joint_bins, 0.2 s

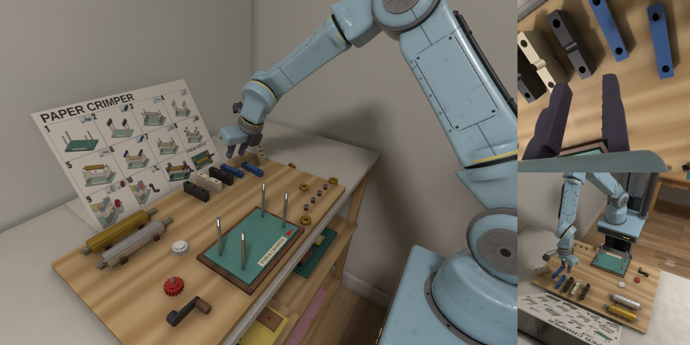R joints 25 40 27 97 -40 32 -153, 661 -63 914, 37 0 -93, -25 -96 -10, 30. Torso joints 478. Camera 207 479 1277, 50 -69 -52, -81 -59 2

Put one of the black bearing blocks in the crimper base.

125 139 132 119 112 126 103 106 128
